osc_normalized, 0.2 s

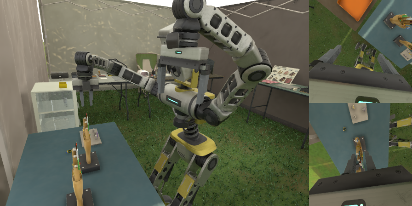R 498 -179 303, 0 0 -100, -99 16 0, 26. L 390 331 477, 0 0 -100, 28 -96 0, 110. Base. Camera 716 672 612, -55 -76 -33, -82 57 5

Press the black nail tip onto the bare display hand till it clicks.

[-0.136, -0.223, 0.096, 0.000, 0.000, 0.000, 0.52, 0.000, 0.000, 0.000, 0.000, 0.000, 0.000, -1.00, 0.000, 0.000, 0.000]
